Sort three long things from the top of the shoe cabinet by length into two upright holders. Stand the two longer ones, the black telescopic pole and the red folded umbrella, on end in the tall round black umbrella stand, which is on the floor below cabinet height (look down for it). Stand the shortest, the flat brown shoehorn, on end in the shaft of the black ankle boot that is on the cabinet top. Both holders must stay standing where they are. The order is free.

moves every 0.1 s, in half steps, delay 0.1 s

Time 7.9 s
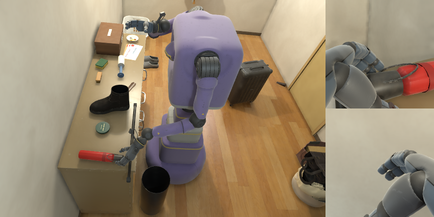C548 R488655519467487406406500533083t517489604i526592607m507592607e513708608 L475787409428570506508500600060t517498606i526422607m507422607e580743447

L502496501t500496500i500505500m500505500
hold
Lt500496500i500505500m500505500
Lt500496500i500505500m500505500
Lt500496500i500505500m500505500
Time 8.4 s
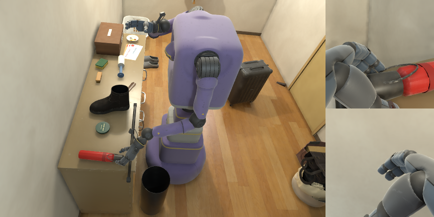C548 R488655519467487406406500533083t517489604i526592607m507592607e513708608 L475787409428570506507500600053t517494606i526426607m507426607e580743447

Lt500496500i500505500m500505500
Lt500496500i500505500m500505500
Lt500496500i500505500m500505500
Lt500496500i500505500m500505500
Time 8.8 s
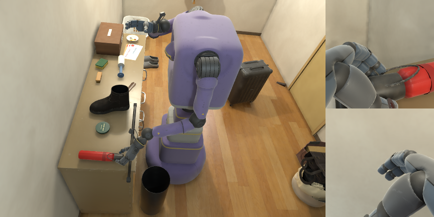C548 R488655519467487406406500533083t517489604i526592607m507592607e513708608 L475787409428570506507500600042t517490606i526432607m507432607e580743447

Lt500501500i500505500m500500499
Li500506500m500499500
hold
hold
